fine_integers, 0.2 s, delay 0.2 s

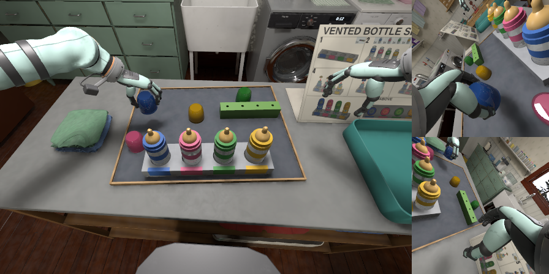R 470 -282 214, 0 0 -100, 82 57 0, 63, tips 12 2 104, 18 77 105, 3 77 105. L 548 214 114, 1 0 -100, -34 94 0, 48, tips 12 -9 104, 17 -69 105, 3 -70 105. Base. Head 3 45. Camera 154 5 492, 59 4 -81, 6 -100 -1
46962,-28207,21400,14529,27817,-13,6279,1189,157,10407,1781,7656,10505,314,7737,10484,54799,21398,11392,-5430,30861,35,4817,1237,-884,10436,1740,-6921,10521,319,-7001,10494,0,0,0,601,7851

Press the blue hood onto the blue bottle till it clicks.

46942,-28206,21414,14529,27813,-5,6264,1134,119,10386,1810,7636,10506,319,7801,10482,48744,18971,18491,-5420,30908,31,3352,1303,-2462,10236,1771,-5875,10417,338,-6461,10408,14,11,3,592,7847
